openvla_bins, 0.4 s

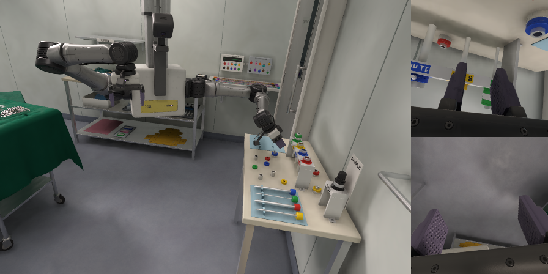R -291 -132 879, -7 90 43, -94 8 -32, 94. L 395 34 1246, 61 72 33, -5 -38 92, 34. Base. Camera 1464, 7 -90 -43

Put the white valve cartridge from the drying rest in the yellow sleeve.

128 128 128 128 128 128 255 95 139 143 122 85 168 91 128 128 128
